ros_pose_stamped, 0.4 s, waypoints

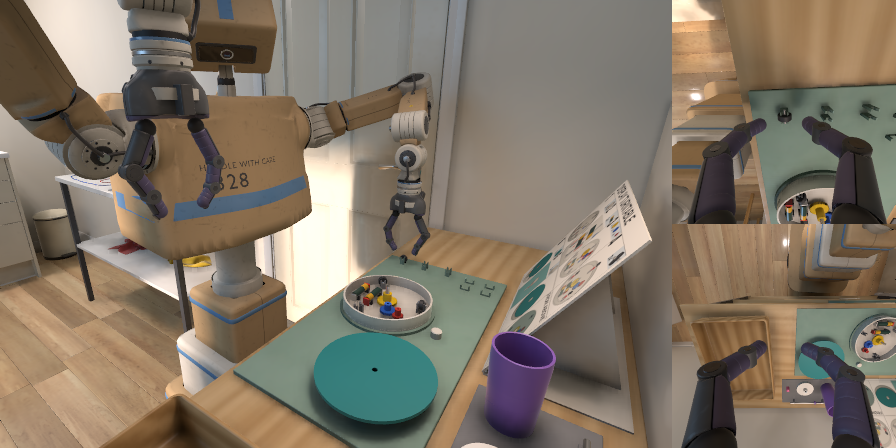R 297 -279 295, 0 0 -100, 0 100 0, 40, tips 0 -29 146, 0 28 146. L 321 295 54, 0 0 -100, 100 4 0, 41, tips 0 29 146, 0 -29 147. Base. Camera 705 -500 410, -58 75 -32, 79 61 1
right_pose: {position: {x: 0.2971, y: -0.2793, z: 0.2950}, orientation: {x: 0.000, y: -1.000, z: -0.001, w: 0.001}}
right_gripper: {position: 0.0400}
right_thumb: {thumb_x: 0.0000, thumb_y: -0.0286, thumb_z: 0.1460}
right_index: {index_x: 0.0000, index_y: 0.0280, index_z: 0.1464}
left_pose: {position: {x: 0.3206, y: 0.2954, z: 0.0538}, orientation: {x: 0.692, y: 0.722, z: -0.001, w: 0.001}}
left_gripper: {position: 0.0413}
left_thumb: {thumb_x: 0.0000, thumb_y: 0.0293, thumb_z: 0.1456}
left_index: {index_x: 0.0000, index_y: -0.0286, index_z: 0.1466}
base: {forward: 0.0000, left: 0.0000, turn_left: 0.000}

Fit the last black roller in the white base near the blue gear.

right_pose: {position: {x: 0.2971, y: -0.2792, z: 0.2951}, orientation: {x: 0.000, y: -1.000, z: 0.000, w: 0.001}}
right_gripper: {position: 0.0401}
right_thumb: {thumb_x: 0.0000, thumb_y: -0.0290, thumb_z: 0.1457}
right_index: {index_x: 0.0000, index_y: 0.0284, index_z: 0.1465}
left_pose: {position: {x: 0.3209, y: 0.2935, z: 0.0536}, orientation: {x: 0.692, y: 0.722, z: -0.001, w: 0.000}}
left_gripper: {position: 0.0412}
left_index: {index_x: 0.0000, index_y: -0.0285, index_z: 0.1466}
base: {forward: 0.0000, left: -0.0002, turn_left: 0.000}
